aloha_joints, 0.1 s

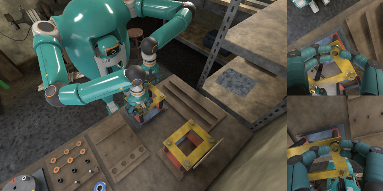R joints 79 34 -52 86 74 -104 163, 500 -75 131, 0 0 -100, -19 -98 0, 18, tips 0 -19 130, 12 17 130, -12 17 131. L joints 93 47 -76 111 -89 85 141, 401 67 134, 0 0 -100, 53 85 0, 15, tips 0 17 129, 12 -15 130, -12 -15 130. Torso joints 476. Base. Camera 794 -251 705, -49 34 -80, 62 79 -5
[1.625, 0.818, -1.318, 1.929, -1.562, 1.492, 2.461, 0.12, 0.000, 0.017, 0.129, 0.012, -0.015, 0.130, -0.012, -0.015, 0.130, 1.382, 0.594, -0.901, 1.503, 1.292, -1.813, 2.853, 0.15, 0.000, -0.019, 0.130, 0.012, 0.017, 0.130, -0.012, 0.017, 0.131, 0.476, 0.000, 0.000, 0.000]

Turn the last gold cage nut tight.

[1.625, 0.818, -1.318, 1.929, -1.562, 1.492, 2.461, 0.00, 0.000, 0.011, 0.126, 0.012, -0.011, 0.128, -0.012, -0.010, 0.128, 1.382, 0.595, -0.901, 1.504, 1.292, -1.813, 2.852, 0.18, 0.000, -0.021, 0.130, 0.012, 0.018, 0.130, -0.012, 0.018, 0.131, 0.476, 0.000, 0.000, 0.000]
